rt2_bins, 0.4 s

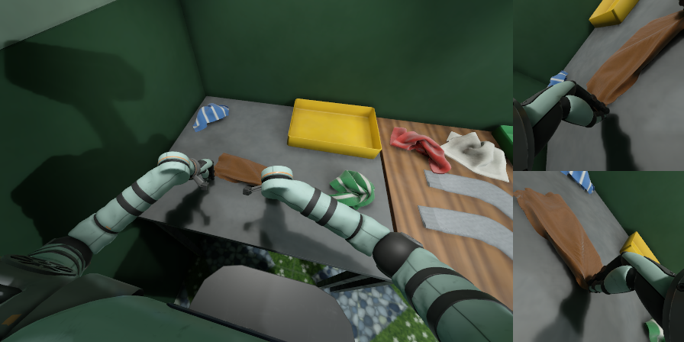R 456 67 822, 0 0 -100, 99 14 0, 0, tips 12 35 105, 18 41 105, 3 38 105. L 439 289 820, 0 0 -100, -100 7 0, 0, tips 11 -38 103, 20 -41 105, 2 -42 106. Base. Head 14 49. Camera 121 21 1381, 56 16 -81, 25 -97 -2

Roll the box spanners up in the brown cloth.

0 120 129 129 128 128 128 255 128 128 128 128 128 128 128 128 128 122 129 128 128 128 128 255 128 128 128 128 128 128 128 128 128 128 128 128 128 128
